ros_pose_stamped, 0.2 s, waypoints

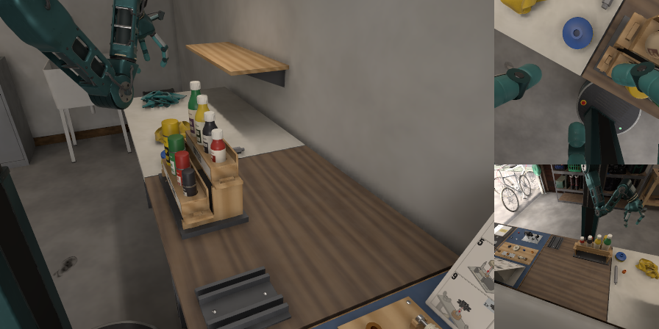R 303 402 404, 14 23 -96, 9 -97 -22, 74, tips 0 -45 152, 39 23 152, -39 23 152. Base. Camera 306 -741 619, 24 85 -47, 96 -28 -1
pose: {position: {x: 0.3032, y: 0.4016, z: 0.4038}, orientation: {x: -0.990, y: -0.038, z: -0.073, w: 0.112}}
gripper: {position: 0.0738}
thumb: {thumb_x: 0.0000, thumb_y: -0.0450, thumb_z: 0.1520}
index: {index_x: 0.0390, index_y: 0.0225, index_z: 0.1520}
middle: {middle_x: -0.0394, middle_y: 0.0228, middle_z: 0.1520}
base: {forward: 0.0000, left: 0.0000, turn_left: 0.000}

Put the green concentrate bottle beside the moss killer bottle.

pose: {position: {x: 0.2510, y: 0.4308, z: 0.4144}, orientation: {x: -0.987, y: -0.111, z: -0.065, w: 0.097}}
gripper: {position: 0.0740}
thumb: {thumb_x: 0.0000, thumb_y: -0.0455, thumb_z: 0.1520}
index: {index_x: 0.0393, index_y: 0.0227, index_z: 0.1520}
middle: {middle_x: -0.0396, middle_y: 0.0232, middle_z: 0.1521}
base: {forward: 0.0001, left: 0.0000, turn_left: 0.000}
